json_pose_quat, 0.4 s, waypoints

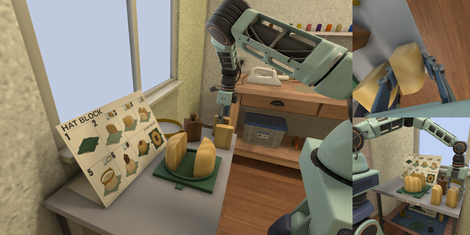R 372 -416 62, 1 0 -100, -13 -99 0, 56. Base. Camera 249 442 496, 36 -83 -43, -91 -41 2
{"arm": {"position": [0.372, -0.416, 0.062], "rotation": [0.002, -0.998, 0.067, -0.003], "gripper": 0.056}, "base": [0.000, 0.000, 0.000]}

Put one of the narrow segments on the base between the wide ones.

{"arm": {"position": [0.372, -0.416, 0.103], "rotation": [0.002, -1.000, 0.018, -0.002], "gripper": 0.047}}
